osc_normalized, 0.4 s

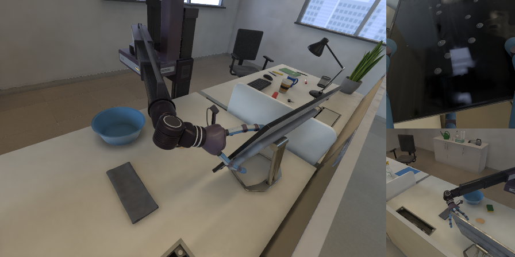R 257 973 285, -83 49 -25, 42 86 29, 142, tips 0 -82 147, 72 40 146, -71 41 146. Camera 687 1126 653, -59 -51 -63, -73 67 14

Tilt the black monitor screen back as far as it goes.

[-0.007, -0.011, 0.011, 0.005, 0.001, -0.002, -1.00, 0.000, 0.000, 0.000, -0.006, 0.005, 0.001, 0.000, 0.000, 0.000]
